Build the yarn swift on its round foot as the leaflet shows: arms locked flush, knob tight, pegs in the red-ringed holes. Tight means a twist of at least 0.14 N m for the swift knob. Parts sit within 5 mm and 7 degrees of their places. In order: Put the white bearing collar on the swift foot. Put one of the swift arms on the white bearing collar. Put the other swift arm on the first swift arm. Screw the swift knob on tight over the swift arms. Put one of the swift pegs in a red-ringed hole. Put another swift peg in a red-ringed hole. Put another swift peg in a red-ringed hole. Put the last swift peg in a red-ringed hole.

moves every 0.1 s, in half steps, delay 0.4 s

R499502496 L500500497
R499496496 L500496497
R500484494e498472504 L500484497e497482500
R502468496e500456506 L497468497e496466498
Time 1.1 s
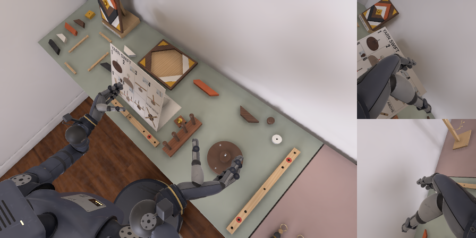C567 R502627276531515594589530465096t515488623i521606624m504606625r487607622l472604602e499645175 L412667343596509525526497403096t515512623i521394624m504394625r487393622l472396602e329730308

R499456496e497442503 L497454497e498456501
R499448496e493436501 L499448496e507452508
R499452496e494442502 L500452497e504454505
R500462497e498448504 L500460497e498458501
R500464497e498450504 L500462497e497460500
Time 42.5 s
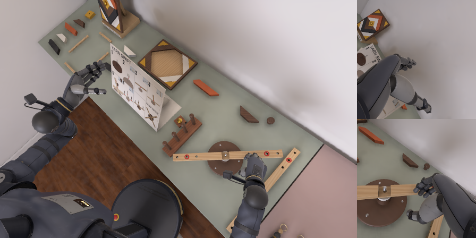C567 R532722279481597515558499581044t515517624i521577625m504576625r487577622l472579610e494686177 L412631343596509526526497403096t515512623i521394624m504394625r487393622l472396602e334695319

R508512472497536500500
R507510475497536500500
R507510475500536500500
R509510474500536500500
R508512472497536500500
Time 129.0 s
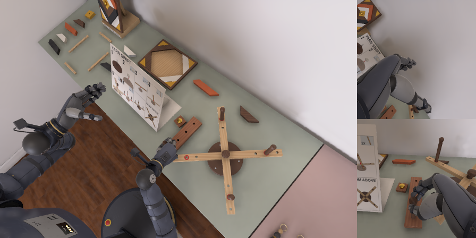C567 R447718306476581553586493551014t516530624i524561625m506559625r490540559l479540553e454719197 L414631320599509513513496401096t515512623i521394624m504394625r487393622l472396602e334696306

R539426468t500514496r500501499
R550438459
R560454454r499502499
R568476448t501515495i499493498
R572492446m500492496
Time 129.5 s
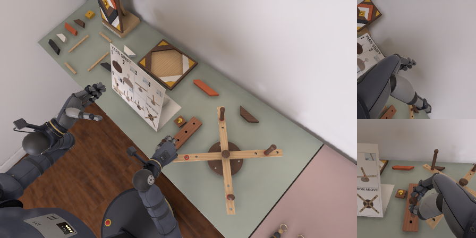C567 R452701303476581553586493551014t516530624i524561625m506558625r490542556l478541551e461713202 L413631320599509513513496401096t515512623i521394624m504394625r487393622l472396602e334696306

R561500452
R545502465
R523502480
R507502493
hold
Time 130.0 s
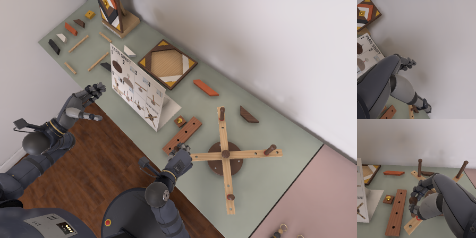C567 R469693290476581553586493551014t516531624i524561625m506558625r490543556l478541551e469709189 L414631320599509513513497401096t515512623i521394624m504394625r487393622l472396602e334696306

hold
hold
hold
R491506510497500503500
R484512521495500506500
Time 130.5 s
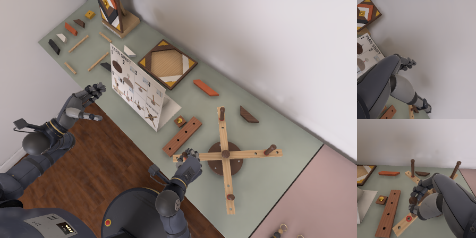C567 R473693287476581553586493551014t516530624i524560625m507558625r490543556l478541551e470708185 L414631320599509513513496401096t515512623i521394624m504394625r487393622l472396602e334696306

R486518519495500506500
R492520512
R495514503499500501500
R497506497
hold
hold
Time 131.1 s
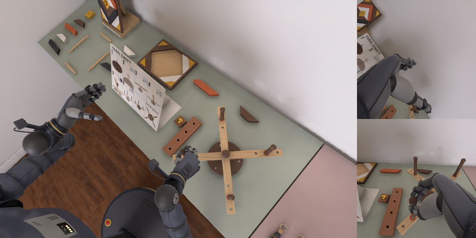C567 R471696291473582550586498551014t516530624i524560625m507558625r490543556l478541551e469709190 L413631320599509513513496401096t515512623i521394624m504394625r487393622l472396602e334696306

R500502497
hold
R500504497
R500506497
R500506497
R500506497
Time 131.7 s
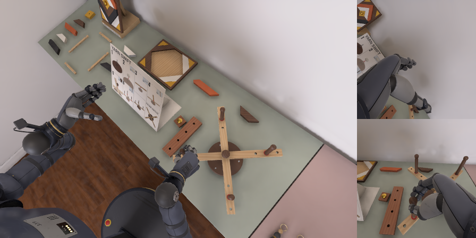C567 R471697291472582550586498551014t516530624i524560625m507558625r490543556l478541551e469709190 L414631320599509513513496401096t515512623i521394624m504394625r487393622l472396602e334696306

R499508499
R499508499
R500508497
R500508497
hold
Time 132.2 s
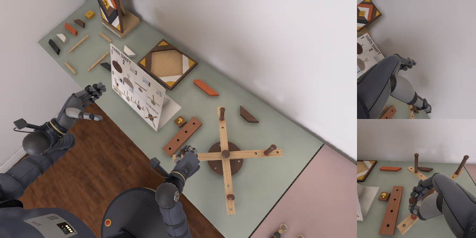C567 R471699291472582550586498551014t516530624i524560625m507558625r490543556l478541551e468710189 L414631320599509513513496401096t515512623i521394624m504394625r487393622l472396602e334696306

hold
hold
R500510497
R500516497
R499512499
R497506497
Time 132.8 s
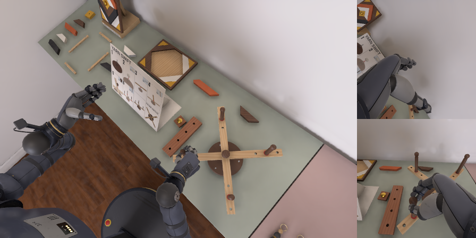C567 R471700291472582550586498551014t516530624i524560625m507558625r490543556l478541551e468710188 L414631320599509513513496401096t515512623i521394624m504394625r487393622l472396602e334696306

Re507494507
hold
R500500497
Rt501512497i499496499m499494498
Rt500504499i500499499m500498499
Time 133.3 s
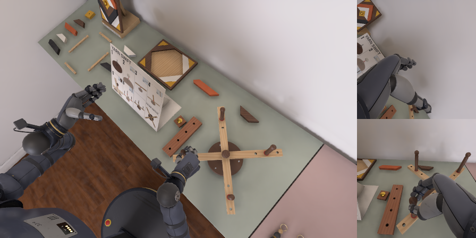C567 R470702291472582550586498551014t516530624i524560625m507558625r490543556l478541551e467711187 L414631320599509513513496401096t515512623i521394624m504394625r487393622l472396602e334696307

R500500497t500499500i500501500m500501500
R500498497t500498500i500502500m500502500
R501494496t500497500i500503500m500503500
R506482487t500496500i500504500m500504500
R511466475t500489500i500512500m500515500r500498504l500500503
R514448472t500484500i500518500m500520500r500499503l500499503
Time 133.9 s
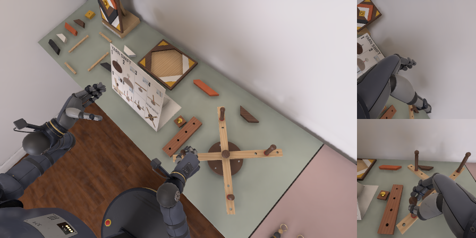C567 R471702291472582550586498551016t516529624i525562625m507559625r490543556l478541551e468710187 L414631320599509513513496401096t515512623i521394624m504394625r487393622l472396602e334696307

R511434478t500487500i499515500m500517500r500498507l501498506
R506416487r500499504l501499503
R500404494r500500504l500500503
R497414497r500500502l500500502
R499436499r500500502
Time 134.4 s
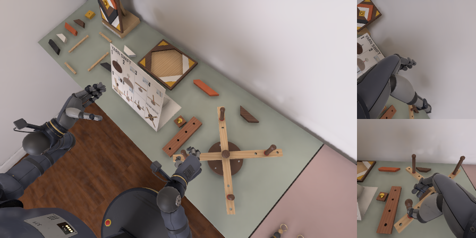C567 R473693287472582550586498551046t515516625i525577625m507577625r490542559l478541554e473706188 L414631320599509513513497401096t515512623i521394624m504394625r487393622l472396602e334696307

R500464497r500500502
Rr500500502l501500501
hold
Rr500499501
hold
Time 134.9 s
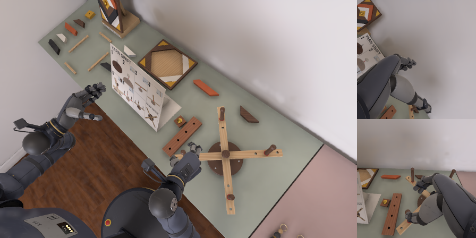C567 R474672286473582550586498551056t515511624i524582625m507582625r490541564l478540558e480696200 L413631320599509513513496401096t515512623i521394624m504394625r487393622l472396602e334696307

hold
hold
hold
hold
hold
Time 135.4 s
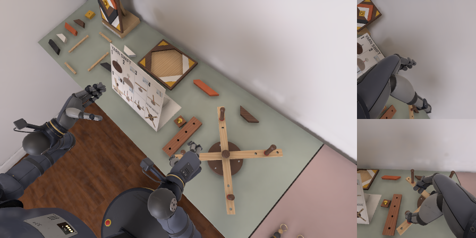C567 R474671286472582550586498551056t515511624i524582625m507582625r490540566l479540559e479696200 L414631320599509513513496401096t515512623i521394624m504394625r487393622l472396602e334696307

hold
hold
hold
hold
hold
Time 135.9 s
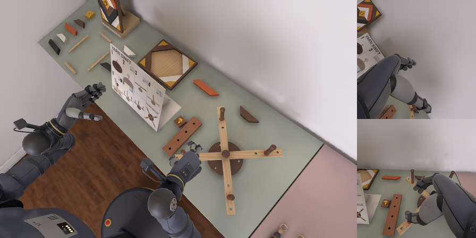C567 R474671286472582550586498551056t515511624i524582625m507582625r490540566l479540559e479696200 L414631320599509513513496401096t515512623i521394624m504394625r487393622l472396602e334696307

done
